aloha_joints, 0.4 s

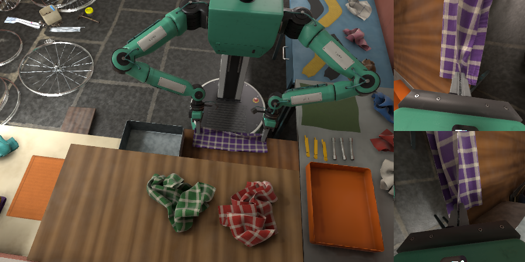R joints 87 43 -123 128 -155 65 17, 501 -159 19, 57 10 -81, 82 -1 57, 2. L joints 81 48 -117 129 24 -65 11, 502 174 19, 58 -11 -81, -82 0 -58, 2. Torso joints 582. Base. Camera 1162 -67 1277, -46 -7 -88, -13 99 -1
[1.421, 0.842, -2.038, 2.248, 0.425, -1.138, 0.189, 0.02, 1.511, 0.756, -2.141, 2.243, -2.704, 1.138, 0.305, 0.02, 0.582, 0.000, 0.000, 0.000]

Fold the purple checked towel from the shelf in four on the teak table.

[1.411, 0.845, -2.042, 2.259, 0.427, -1.143, 0.193, 0.02, 1.499, 0.761, -2.146, 2.254, -2.710, 1.143, 0.312, 0.00, 0.581, 0.000, 0.000, 0.000]
